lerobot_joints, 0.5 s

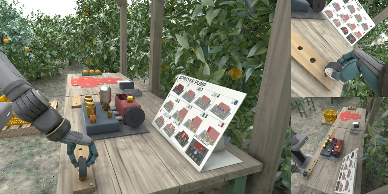R joints 57 48 10 84 43 32 -86, 468 -347 74, 0 0 -100, 100 0 0, 19, tips 13 23 104, 20 54 105, 5 54 105. Torso joints 587. Base. Camera 456 -864 412, 35 90 -27, 93 -36 3
{"j1.pos": 57.4, "j2.pos": 47.5, "j3.pos": 10.2, "j4.pos": 84.4, "j5.pos": 42.9, "j6.pos": 31.5, "j7.pos": -85.7, "grip.pos": 23, "thumb_x.pos": 13.3, "thumb_y.pos": 22.9, "thumb_z.pos": 104.4, "index_x.pos": 20.0, "index_y.pos": 54.3, "index_z.pos": 105.2, "middle_x.pos": 5.4, "middle_y.pos": 54.1, "middle_z.pos": 105.2, "t1.pos": 587.5, "forward.pos": 0.0, "left.pos": 0.0, "turn_left.pos": 0.0}

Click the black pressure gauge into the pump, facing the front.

{"j1.pos": 55.4, "j2.pos": 41.6, "j3.pos": 8.6, "j4.pos": 86.1, "j5.pos": 41.2, "j6.pos": 34.4, "j7.pos": -80.9, "grip.pos": 2, "thumb_x.pos": 15.3, "thumb_y.pos": 44.9, "thumb_z.pos": 97.4, "index_x.pos": 18.4, "index_y.pos": 43.0, "index_z.pos": 102.1, "middle_x.pos": 4.9, "middle_y.pos": 44.0, "middle_z.pos": 100.7, "t1.pos": 587.6, "forward.pos": -0.2, "left.pos": -0.2, "turn_left.pos": 0.0}
